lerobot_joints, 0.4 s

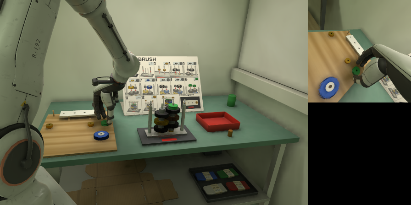R joints -25 22 110 42 45 -111, 512 348 43, 1 0 -100, 12 99 0, 46, tips 21 33 176, 34 100 178, 9 100 178, -14 58 86, -31 57 78. Torso joints 470. Base. Camera 8 -399 459, 69 63 -36, 69 -72 5
{"j1.pos": -25.0, "j2.pos": 22.4, "j3.pos": 110.0, "j4.pos": 42.3, "j5.pos": 45.1, "j6.pos": -110.7, "grip.pos": 34, "thumb_x.pos": 21.1, "thumb_y.pos": 32.8, "thumb_z.pos": 176.3, "index_x.pos": 33.6, "index_y.pos": 99.6, "index_z.pos": 177.9, "middle_x.pos": 8.6, "middle_y.pos": 100.1, "middle_z.pos": 177.7, "ring_x.pos": -14.2, "ring_y.pos": 58.1, "ring_z.pos": 85.8, "little_x.pos": -31.1, "little_y.pos": 57.3, "little_z.pos": 78.0, "t1.pos": 470.5, "forward.pos": 0.0, "left.pos": 0.0, "turn_left.pos": 0.0}

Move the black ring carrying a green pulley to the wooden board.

{"j1.pos": -21.1, "j2.pos": 15.4, "j3.pos": 106.9, "j4.pos": 31.4, "j5.pos": 53.8, "j6.pos": -101.9, "grip.pos": 54, "thumb_x.pos": 21.1, "thumb_y.pos": 18.8, "thumb_z.pos": 176.2, "index_x.pos": 33.6, "index_y.pos": 114.6, "index_z.pos": 177.9, "middle_x.pos": 8.6, "middle_y.pos": 114.1, "middle_z.pos": 177.7, "ring_x.pos": -14.2, "ring_y.pos": 55.1, "ring_z.pos": 90.8, "little_x.pos": -30.1, "little_y.pos": 56.3, "little_z.pos": 82.5, "t1.pos": 470.4, "forward.pos": 0.1, "left.pos": 0.1, "turn_left.pos": 0.0}
